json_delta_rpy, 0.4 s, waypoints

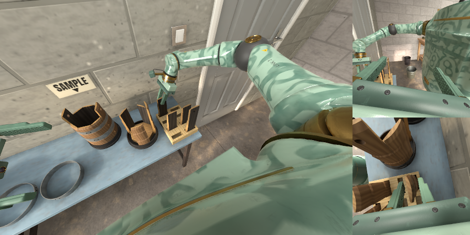R 549 -192 168, 0 43 -91, 100 1 0, 32. L 293 151 417, -27 -96 -7, -94 28 -19, 110. Base. Head -30 53. Camera 110 -37 626, 52 -30 -80, -50 -87 0

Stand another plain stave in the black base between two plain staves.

{"right": {"position": {"x": 0.3, "y": 0.6, "z": 0.5}, "rotation": {"roll": 0.2, "pitch": 0.3, "yaw": 0.0}, "grip": 0.08}, "left": {"position": {"x": -0.4, "y": -0.7, "z": -0.3}}, "base": {"forward": -0.4, "left": -0.2, "turn_left": 0.0}}
